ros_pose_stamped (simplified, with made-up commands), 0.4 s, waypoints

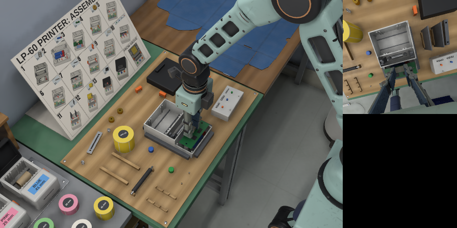R 465 -34 62, 0 1 -100, -2 -100 -1, 27. Base. Camera 120 628 1093, 32 -52 -79, -85 -53 0
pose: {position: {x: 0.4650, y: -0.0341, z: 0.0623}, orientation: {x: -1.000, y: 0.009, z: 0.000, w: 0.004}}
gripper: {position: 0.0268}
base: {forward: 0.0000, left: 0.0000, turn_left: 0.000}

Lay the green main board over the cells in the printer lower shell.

pose: {position: {x: 0.4655, y: -0.0347, z: 0.0506}, orientation: {x: -1.000, y: 0.009, z: 0.000, w: 0.004}}
gripper: {position: 0.0180}
